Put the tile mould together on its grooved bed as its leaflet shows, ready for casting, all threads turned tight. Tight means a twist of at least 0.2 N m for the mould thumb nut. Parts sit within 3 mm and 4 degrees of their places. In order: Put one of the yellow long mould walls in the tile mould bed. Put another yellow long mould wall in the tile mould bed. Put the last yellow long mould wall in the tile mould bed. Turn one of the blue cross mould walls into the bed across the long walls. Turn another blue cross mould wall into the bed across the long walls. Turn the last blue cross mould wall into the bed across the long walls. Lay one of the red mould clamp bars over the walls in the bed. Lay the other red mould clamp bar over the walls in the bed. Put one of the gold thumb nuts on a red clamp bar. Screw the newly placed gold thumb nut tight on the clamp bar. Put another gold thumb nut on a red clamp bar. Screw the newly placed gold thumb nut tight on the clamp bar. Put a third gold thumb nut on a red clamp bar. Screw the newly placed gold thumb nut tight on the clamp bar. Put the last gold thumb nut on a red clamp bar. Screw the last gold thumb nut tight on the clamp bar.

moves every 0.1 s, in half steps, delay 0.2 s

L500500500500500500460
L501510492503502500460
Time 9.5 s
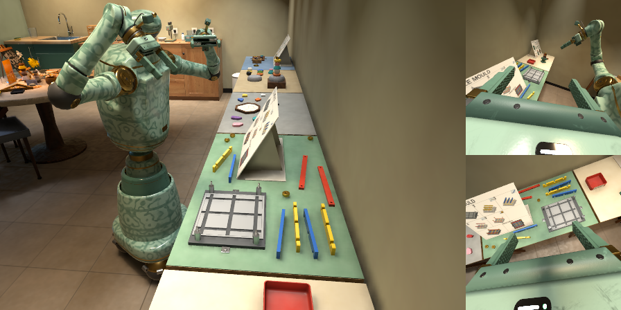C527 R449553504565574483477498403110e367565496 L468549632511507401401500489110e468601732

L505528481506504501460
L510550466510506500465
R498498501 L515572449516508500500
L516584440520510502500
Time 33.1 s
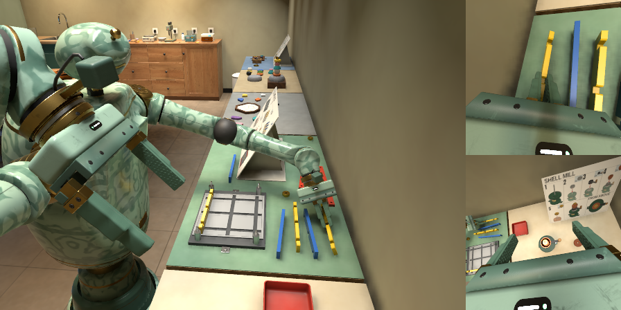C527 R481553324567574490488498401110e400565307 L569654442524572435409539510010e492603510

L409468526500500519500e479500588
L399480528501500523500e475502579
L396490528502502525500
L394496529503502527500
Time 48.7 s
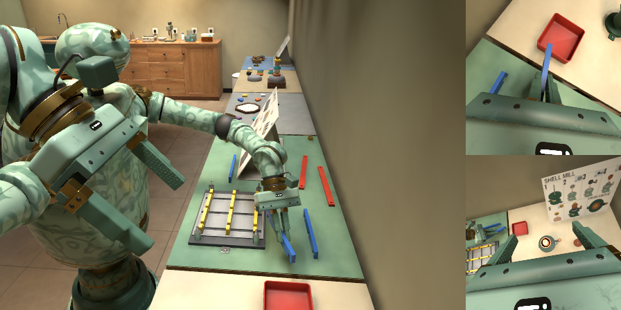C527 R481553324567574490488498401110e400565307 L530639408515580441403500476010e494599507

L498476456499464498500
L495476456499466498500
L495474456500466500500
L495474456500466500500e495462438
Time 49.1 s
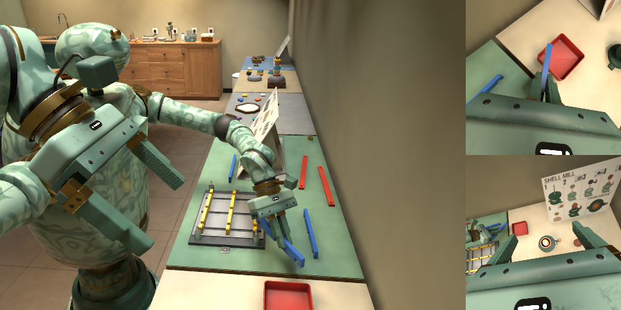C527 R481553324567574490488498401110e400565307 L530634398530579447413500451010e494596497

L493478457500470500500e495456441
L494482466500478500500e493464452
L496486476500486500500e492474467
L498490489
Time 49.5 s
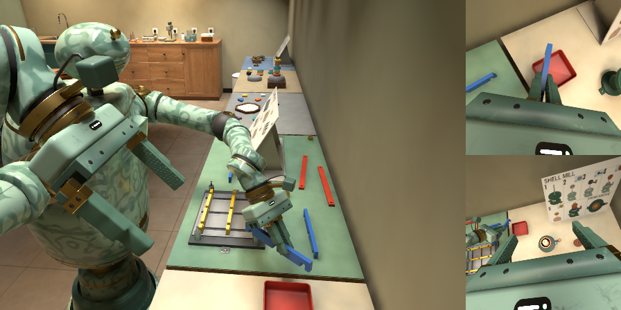C527 R481553324567574490488498401110e400565307 L529629388542579456427500431010e493589484

L498496497499498498500
hold
L498500501500500500500
B500500501
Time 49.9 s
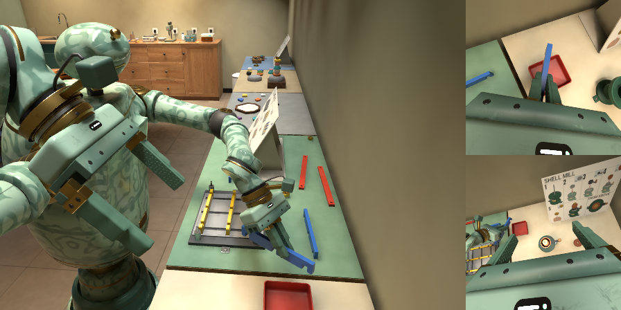C527 R481553324567574490488498401110e400565307 L528627385545579459432500426010e492585479

B498501507
B494502518
B489503530
B485504542
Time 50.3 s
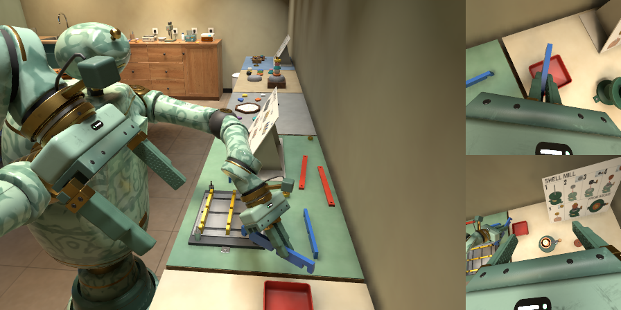C527 R482553325567574491489498401110e401565308 L529628386545579459433500426010e492585480

B482504553
B479505561
B476506568
B474506573
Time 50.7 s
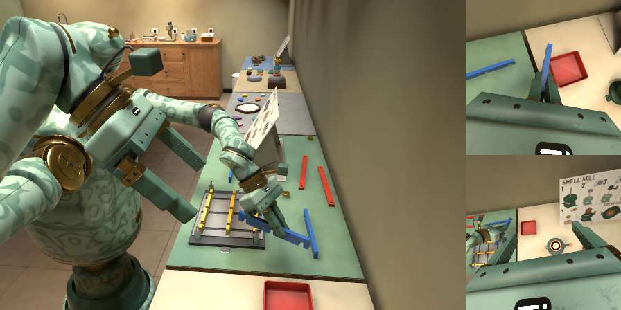C527 R490553339568574499501498400110e412565312 L529627406550579465443500418010e481585494

B474506575
B474506574
B475505572
B477505567
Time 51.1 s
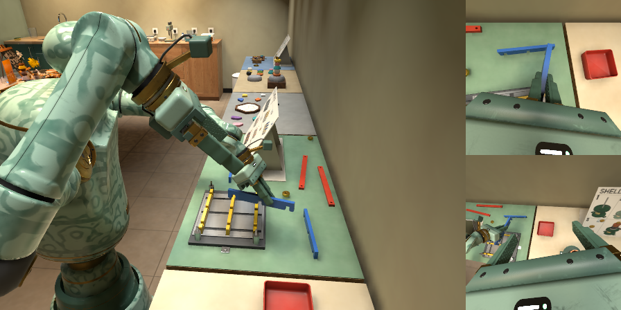C527 R500553367566574514523498403110e430565323 L524627440557579477462500408010e458585516

B479505560
B482505550
B486504539
B490503528
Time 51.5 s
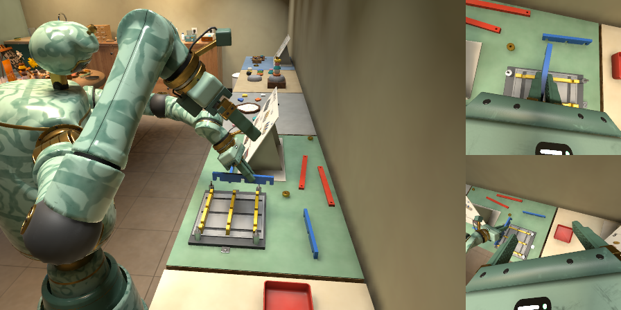C527 R504553393562574527542498409110e445565336 L512627470560579489481500402010e432585531

B495501515
hold
hold
hold
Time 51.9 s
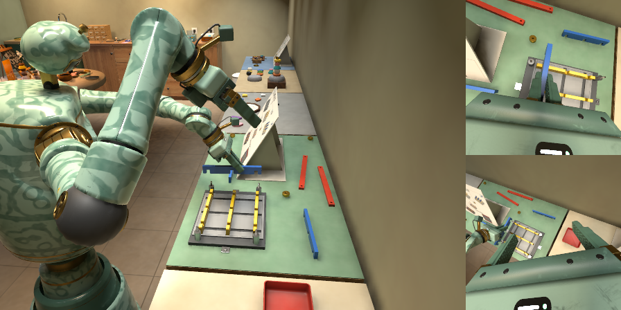C527 R504553405559574532550498413110e450565343 L505627482561579494490500400010e420585535

hold
L500518496e500502496
L503540492e501506492
L503556492500502500500
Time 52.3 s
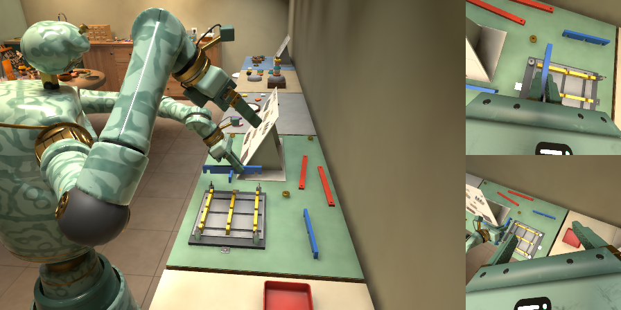C527 R504553405559574532550498414110e450565343 L506627482561579494490500400010e420585535

L503564492
L502556494500502500500e499526488
L500538498e500506494
L498518500e500498498
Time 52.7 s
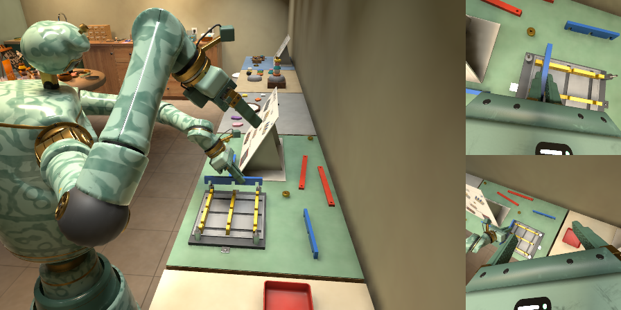C527 R504553405559574532550498413110e450565343 L506639480560579494489500401010e420590533

L498504500
hold
hold
hold
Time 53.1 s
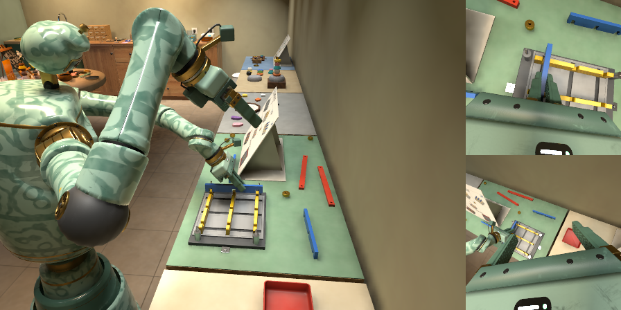C527 R504553405559574532550498413110e450565343 L507645480560579493489500401010e420591532

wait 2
L498500500
L498506502498500502500
L498510502
L500510500
L500508500
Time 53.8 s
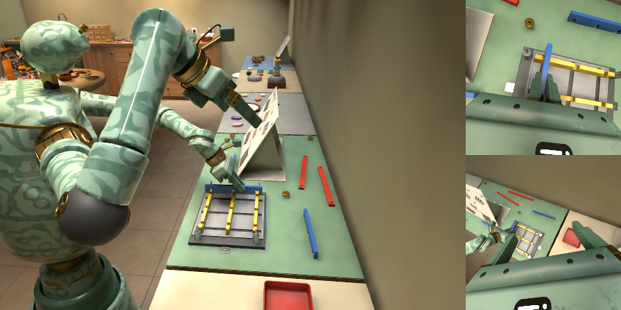C527 R504553405559574532550498413110e450565343 L507646480560580493489499401010e420591532

L500508500
L498508500
L498508500
L498510500
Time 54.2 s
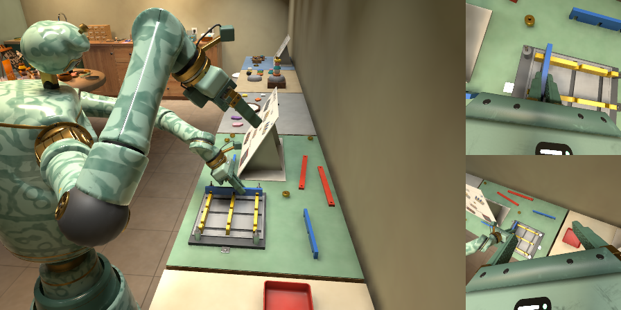C527 R504553405559574532550498413110e450565343 L507648480560580493489499401010e420593531

L498510500
L498508500
L500508500
L500510500
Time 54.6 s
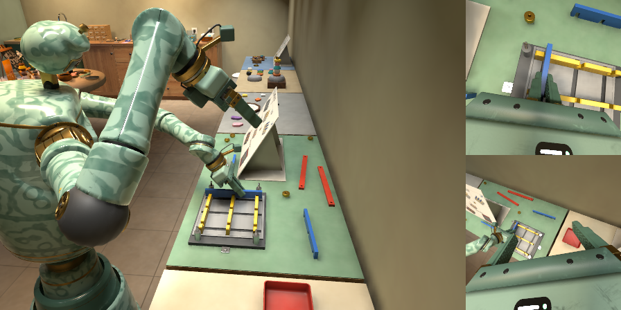C527 R504553405559574532550498413110e450565343 L507650480560580493489499401010e420594531

L498510500
L498508500
L498508500
L498508500
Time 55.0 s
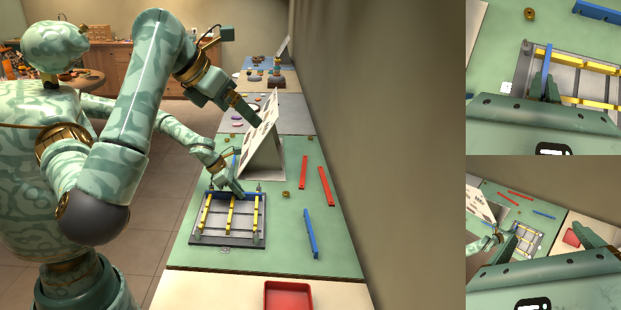C527 R504553405559574532550498413110e450565343 L507653480560580493489499401010e419595530

L500510500
L500508500
L500498500
hold
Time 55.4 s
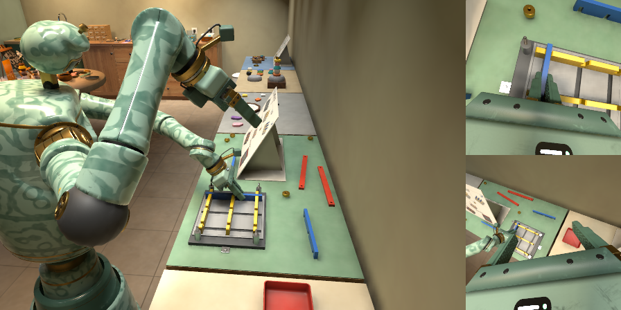C527 R504553405559574532550498413110e450565343 L506654480560580493489499401010e419596530

hold
L498498500
hold
hold
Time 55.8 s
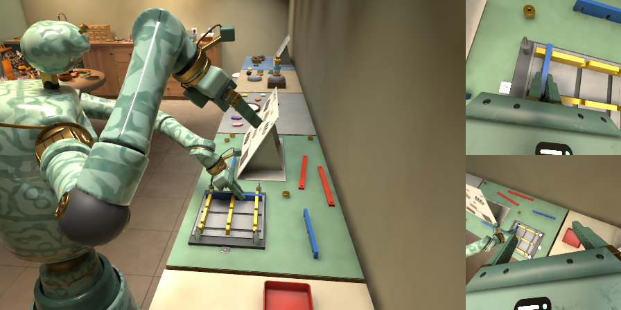C527 R504553405559574532550498413110e450565343 L507654480560580493489499401010e419596530

L498498500500500500521
L498494502
L496480506
L491464513500502500506
L476456536500506502500
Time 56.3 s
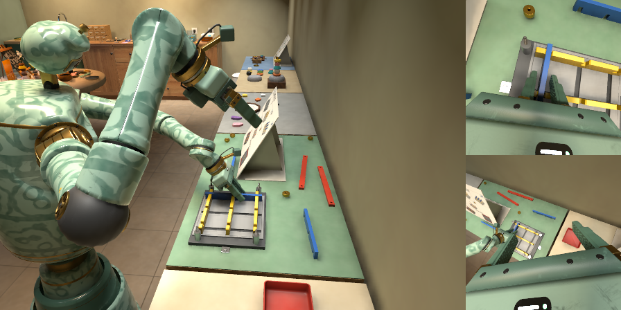C527 R504553405559574532550498413110e450565343 L506653480560580493489499401031e419596530

L460456564502510504500
L451462579502516506500
L446468585501522510500
L444474587503526512500
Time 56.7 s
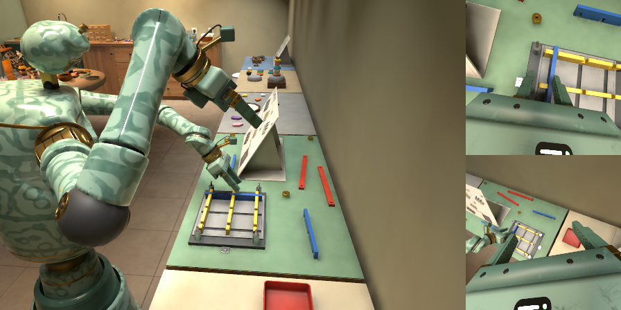C527 R504553405559574533550498414110e450565343 L501645488559580491485500401037e417590542

L442476588503526512500
L440480588503528512500
L440480588505528512500
L440480588507528512500
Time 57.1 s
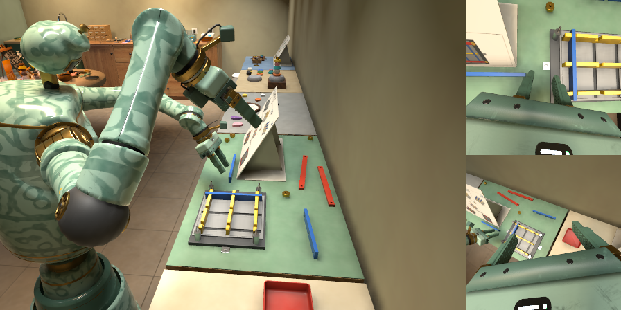C527 R504553405559574533550498414110e450565343 L489639507550585483467500405037e406585562

L442480590507528512500
L440480590505528512500
L440480588505526512500
L444480587507524510500
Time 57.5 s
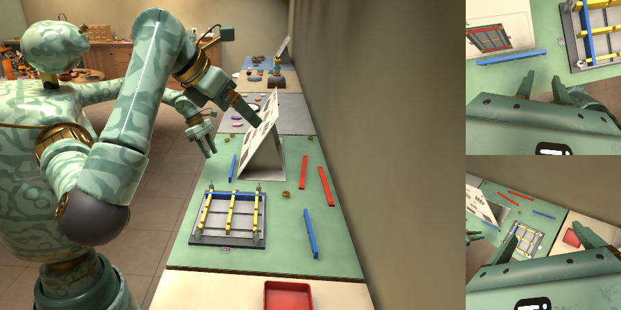C527 R504553405559574533550498414110e450565343 L476634526539589477448501414037e393579575

L449482581505520508500
L460484564504514506500
L473490542504510504500
L487496521
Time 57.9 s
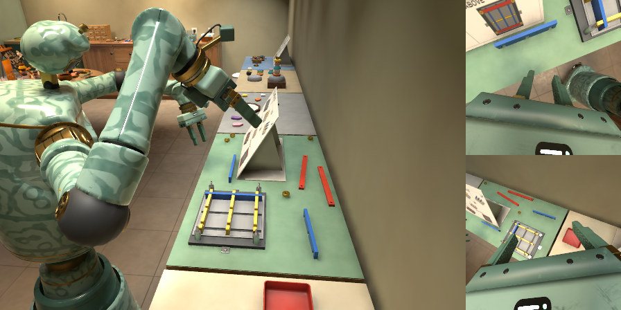C527 R504553405559574533550498414110e450565343 L464630545529592475434500425037e380574582

hold
L498500500
hold
hold
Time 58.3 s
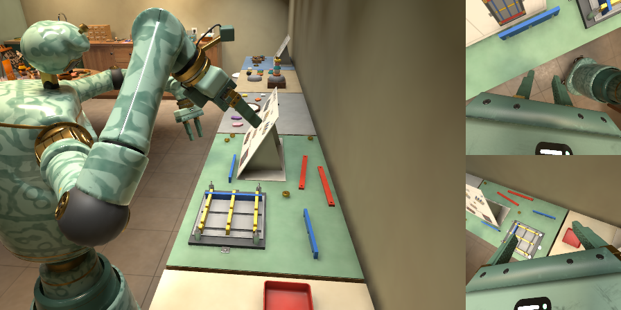C527 R504553405559574532550498413110e450565343 L461629550526593475431500428037e377573584

B501500495
B504499485
B507498474
B510498464
B512497455
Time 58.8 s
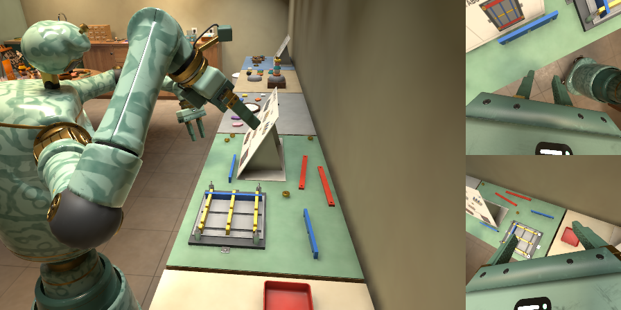C527 R504553401560574530547498412110e449565341 L465628548526593474429500430037e381573583

B514496446
B516496439
B517496433
B519495427
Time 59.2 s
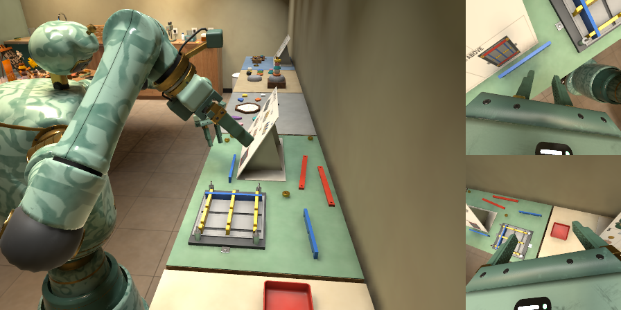C527 R501553381564574521534498406110e438565331 L484629532521593471419500441037e404573581

B520494423
B520494423
B520494422
B520495422
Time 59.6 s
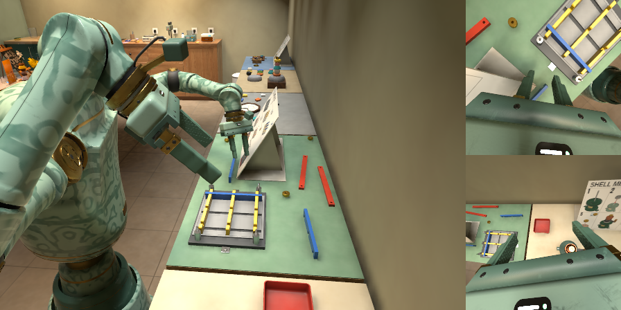C527 R491553354567574506512498401110e419565319 L508629504514593467408500461037e440573570

B520495426
B519495430
B517495435
B515496442
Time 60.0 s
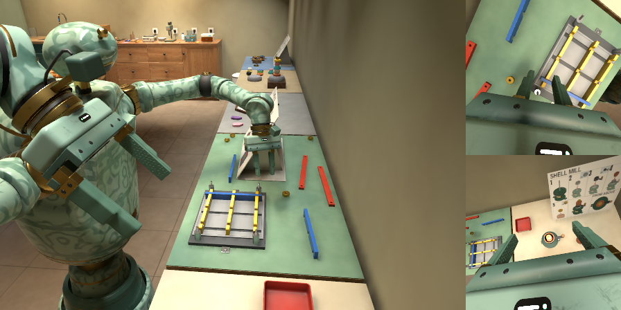C527 R474553328567574491489498401110e396565311 L526629470506593465401500483037e474573550

B513497450
B511497459
B508498469
B505499479
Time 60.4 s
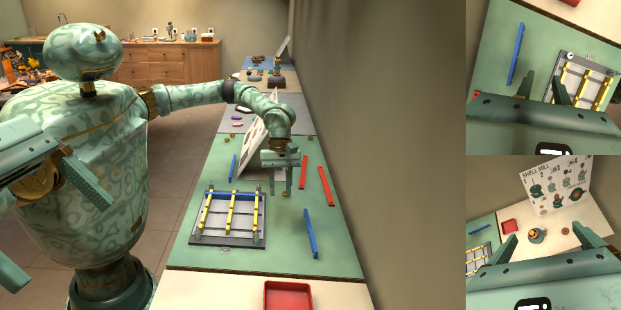C527 R458553312564574480472498404110e377565308 L533629444500593464400500500037e497573529

B503499489
hold
hold
hold
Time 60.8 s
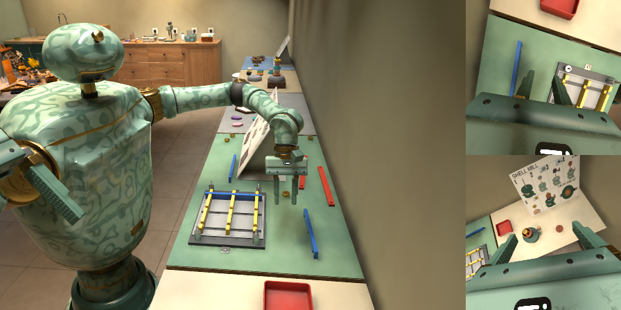C527 R452553307563574476467498406110e370565308 L534629435498593464400500506037e505573520

L513510501
L528522500
L548536499
L559544499500502500500
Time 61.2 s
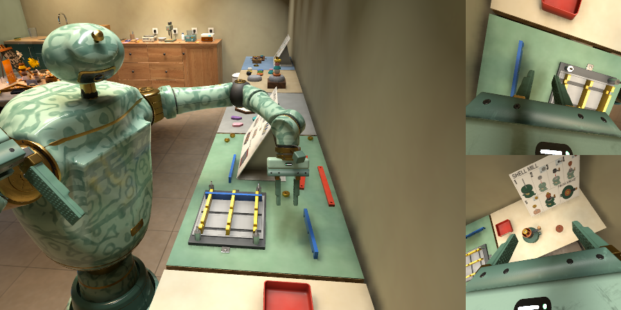C527 R452553307563574476467498406110e370565308 L536630435498593464400500506037e505573520

L564548501
L562548499
L548536499
L531522500
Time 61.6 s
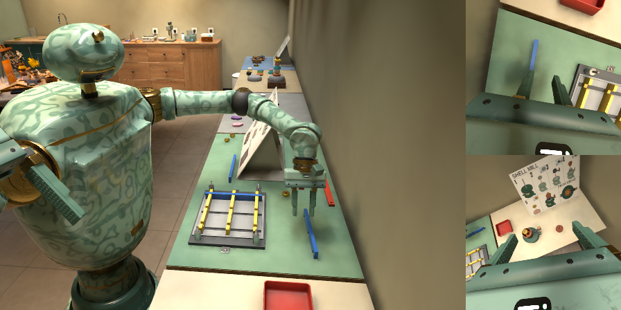C527 R452553307563574476467498406110e370565308 L549640435497593464400499507037e507578513

L514510500
hold
L500498500
L500498500500500500500
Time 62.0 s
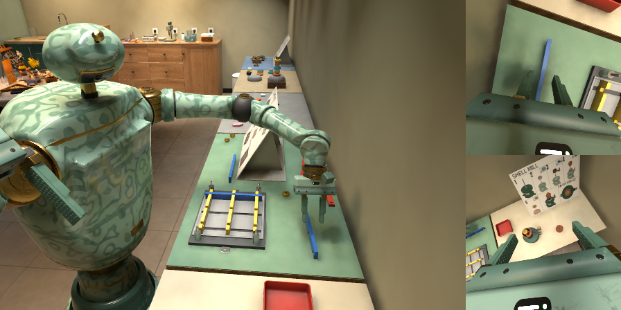C527 R452553307563574476467498406110e370565308 L555645435497593464400500507037e508582507

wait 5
L500498500
hold
hold
hold
L499516493
L497532486500498500500
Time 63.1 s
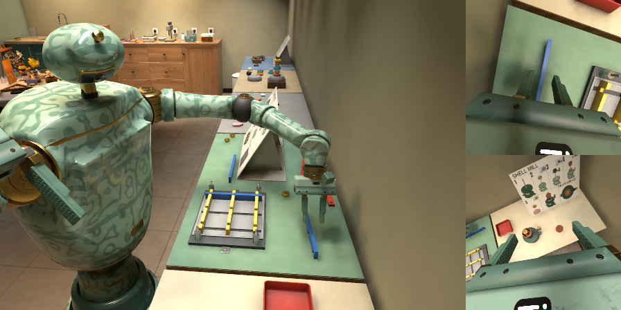C527 R452553307563574476467498406110e370565308 L555645435497593464400500507037e508582507

L496542484
L497544483
L498538487
L498528490
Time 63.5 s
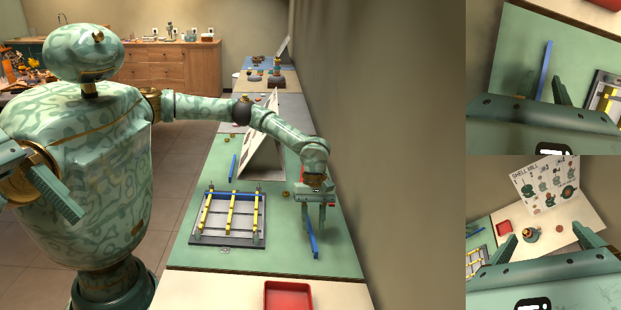C527 R452553307563574476467498406110e370565308 L555651432498593464400500506037e508585504

L499514496
L499504499
hold
L500498500500500500464
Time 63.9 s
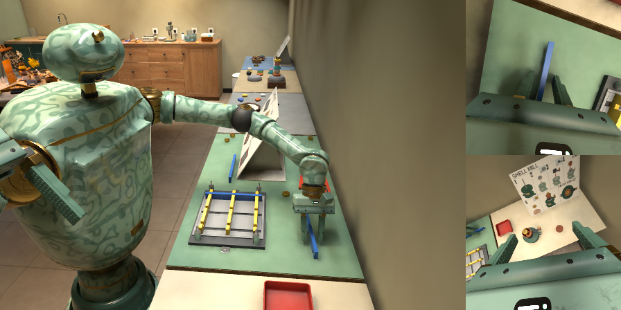C527 R452553307563574476467498406110e370565308 L555657430498593464400500506037e507589501

hold
L500500500
hold
hold
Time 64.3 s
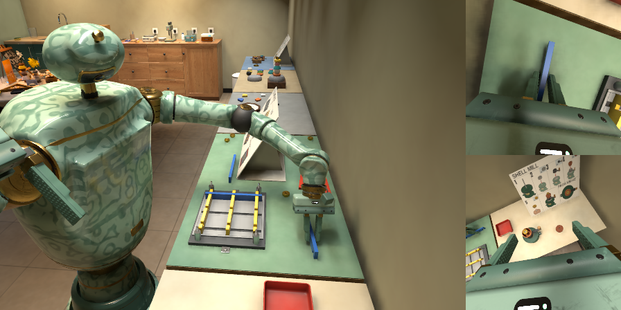C527 R452553307563574476467498406110e370565308 L555657430498593464400500506010e507589500

hold
L496482496
L493464487500498500500
L484458473501488499500
L475460459500478500500
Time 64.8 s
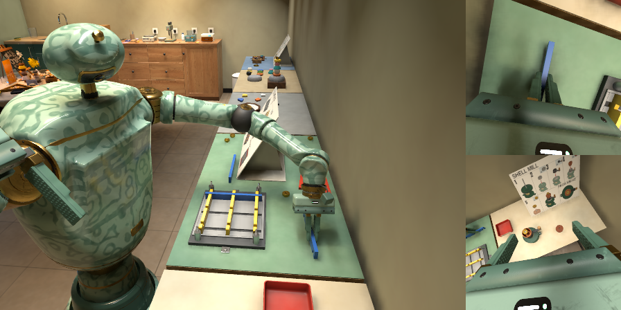C527 R452553307563574476467498406110e370565308 L554656429498593464400500506010e508588501

L477466455499472499500
L478472456499466499500
L478478459500464500500
L480478461500466500500
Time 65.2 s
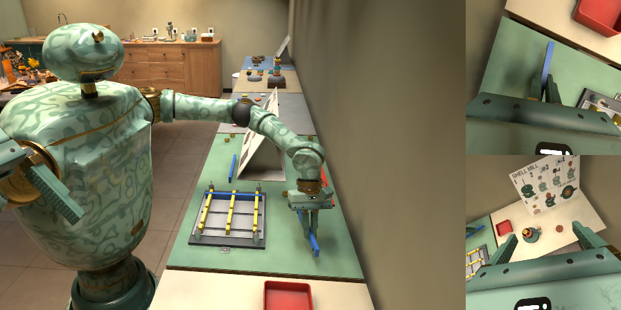C527 R452553307563574476467498406110e370565308 L551648422504593464400500491010e508583500

L480478463500466500500
L481482465499464499500
L481482465499464499500
L481482465500464500500
